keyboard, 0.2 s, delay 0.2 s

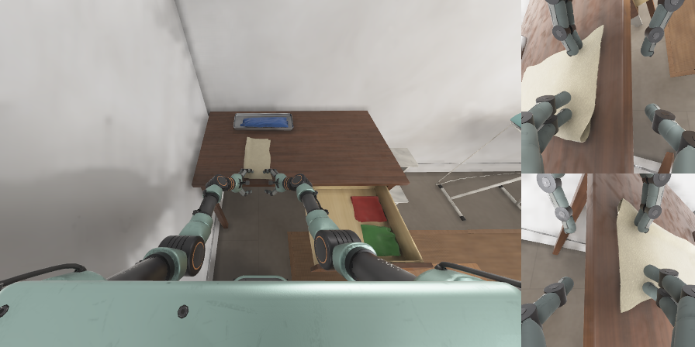R 33 778 491, -59 65 47, 0 -59 81, 84, tips 0 -51 146, 12 51 147, -12 50 147. L -58 780 491, 53 68 50, 0 59 -81, 89, tips 0 54 145, 12 -52 146, -12 -52 147. Base. Head 0 55. Camera 1571, 0 82 57, 100 0 0

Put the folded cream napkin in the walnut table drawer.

R> d1 r1 L> d1 r3
